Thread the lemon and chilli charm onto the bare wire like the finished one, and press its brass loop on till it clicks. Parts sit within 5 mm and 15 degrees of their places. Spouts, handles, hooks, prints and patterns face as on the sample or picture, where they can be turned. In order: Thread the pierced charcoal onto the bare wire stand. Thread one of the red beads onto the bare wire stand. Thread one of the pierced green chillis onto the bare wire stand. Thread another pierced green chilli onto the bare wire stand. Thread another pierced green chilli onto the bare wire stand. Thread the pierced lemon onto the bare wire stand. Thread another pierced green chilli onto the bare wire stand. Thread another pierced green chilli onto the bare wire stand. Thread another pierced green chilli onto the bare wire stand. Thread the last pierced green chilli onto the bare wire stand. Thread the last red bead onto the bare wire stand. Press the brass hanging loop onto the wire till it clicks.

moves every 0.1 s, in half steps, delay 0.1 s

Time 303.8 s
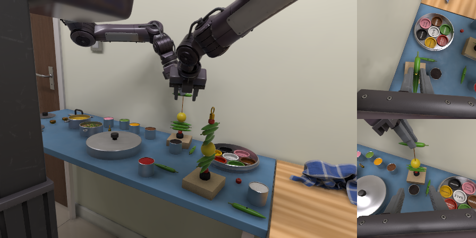C516 R508534437500572569600500500051e556455333 L508537475546588489477500403013e402481480

L496564498
L496568500
L496558500
L496540500
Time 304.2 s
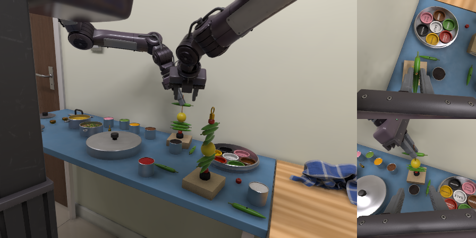C516 R508534437500572569600500500051e556455333 L508550475546588489477500403013e401485477

L496520498
L496506498
hold
hold
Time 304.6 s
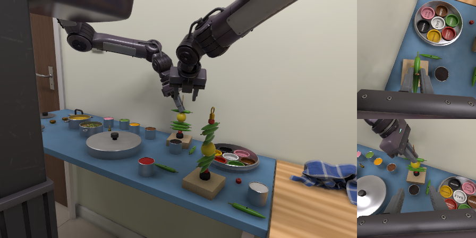C516 R508534437500572569600500500051e556455333 L508555475546588489477500403013e401486476

R499478497499498502469 L497498501502500501512
R507458495497492501500
R531460481494486499500
R556476469492482498500 L494496499
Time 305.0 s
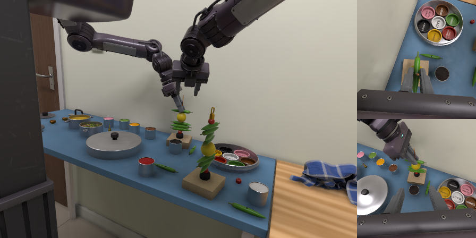C516 R510528436497573568600500505051e556452331 L508555475546588490477501403013e401486476

R570506463491480500500 L481484501
R574532461491476500500 L469468506498498499500
R574544461489474499500 L463460509498492495500
R573546462489474496500 L463460509499484490500
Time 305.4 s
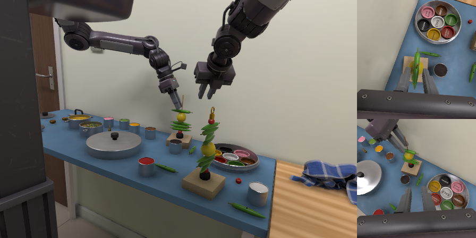C516 R526531427486578561598500521020e553443320 L504551476547588490479500402025e398485477

R574546461489472496500 L468468508498478487500
R571546457489472496500 L476474507498474483500
R566546450489470494500 L481478506499470481500
R558548440489470494500 L480478503499470481500
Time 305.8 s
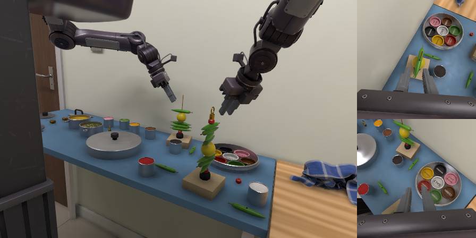C516 R543542419477583551591500542020e553443319 L498544478557582499496501400025e384486476

R539550428489470494500 L478478502501472482500
R522550418490470492500 L473480499502474483500
R508548411489472492500 L460474494503478486500e440484488
R496544407489472492500 L443470487501482489500
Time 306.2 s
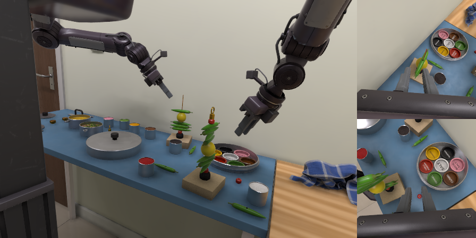C516 R551553402470588538579500562020e553444320 L493540478566574512518501402025e371486471

R492542407491474491500 L429474472
R492542407493474492500 L422480460501498498500
R493546409493476492500 L429486459
R494548415495478493500 L441492463
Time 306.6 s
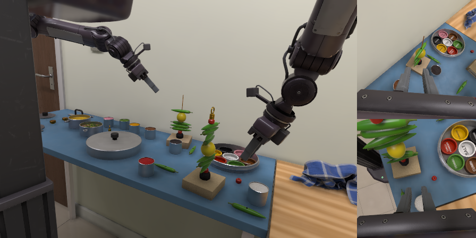C516 R550563381469592526564500577020e551443317 L477534471567572517524501403025e355477468

R494550431495482493500 L456496472
R496550450496486495500 L469496481
R498544470497490496500e511514522 L482498490
R500532488499494497500
